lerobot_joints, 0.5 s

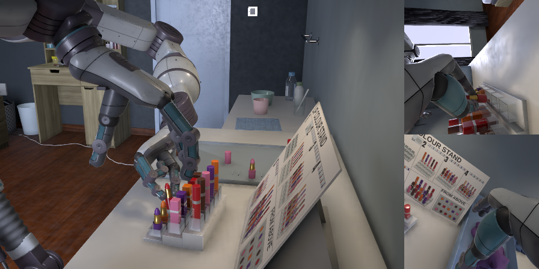R joints 106 76 -85 136 -127 72 -114, 581 -280 253, 0 0 -100, 100 0 0, 119, tips 21 -14 152, 30 130 154, 6 130 155. L joints 86 55 -98 120 128 -19 -139, 525 -4 70, 55 -62 -57, 71 70 -7, 2, tips 21 -41 153, 24 -71 155, 9 -55 80. Torso joints 476. Base. Camera 793 -796 462, -22 93 -30, 97 23 0
{"right_j1.pos": 105.5, "right_j2.pos": 75.5, "right_j3.pos": -85.4, "right_j4.pos": 135.7, "right_j5.pos": -127.0, "right_j6.pos": 72.1, "right_j7.pos": -114.3, "right_grip.pos": 100, "right_thumb_x.pos": 21.3, "right_thumb_y.pos": -13.6, "right_thumb_z.pos": 151.9, "right_index_x.pos": 29.9, "right_index_y.pos": 129.6, "right_index_z.pos": 153.6, "right_middle_x.pos": 5.7, "right_middle_y.pos": 130.3, "right_middle_z.pos": 154.5, "left_j1.pos": 86.0, "left_j2.pos": 55.4, "left_j3.pos": -98.2, "left_j4.pos": 119.6, "left_j5.pos": 127.7, "left_j6.pos": -19.2, "left_j7.pos": -138.8, "left_grip.pos": 2, "left_thumb_x.pos": 21.1, "left_thumb_y.pos": -40.9, "left_thumb_z.pos": 153.0, "left_index_x.pos": 24.1, "left_index_y.pos": -71.4, "left_index_z.pos": 155.3, "left_middle_x.pos": 9.0, "left_middle_y.pos": -55.2, "left_middle_z.pos": 79.9, "t1.pos": 475.8, "forward.pos": 0.0, "left.pos": 0.0, "turn_left.pos": 0.0}

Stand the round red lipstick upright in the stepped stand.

{"right_j1.pos": 105.6, "right_j2.pos": 75.5, "right_j3.pos": -85.4, "right_j4.pos": 135.7, "right_j5.pos": -127.0, "right_j6.pos": 72.1, "right_j7.pos": -114.2, "right_grip.pos": 100, "right_thumb_x.pos": 21.2, "right_thumb_y.pos": -13.5, "right_thumb_z.pos": 151.9, "right_index_x.pos": 30.0, "right_index_y.pos": 129.5, "right_index_z.pos": 153.6, "right_middle_x.pos": 5.7, "right_middle_y.pos": 130.2, "right_middle_z.pos": 154.5, "left_j1.pos": 89.0, "left_j2.pos": 54.8, "left_j3.pos": -101.5, "left_j4.pos": 119.8, "left_j5.pos": 125.4, "left_j6.pos": -18.3, "left_j7.pos": -134.5, "left_grip.pos": 0, "left_thumb_x.pos": 22.1, "left_thumb_y.pos": -45.3, "left_thumb_z.pos": 152.1, "left_index_x.pos": 25.2, "left_index_y.pos": -66.1, "left_index_z.pos": 154.1, "left_middle_x.pos": 9.0, "left_middle_y.pos": -54.8, "left_middle_z.pos": 82.2, "t1.pos": 475.8, "forward.pos": 0.0, "left.pos": -0.1, "turn_left.pos": 0.0}
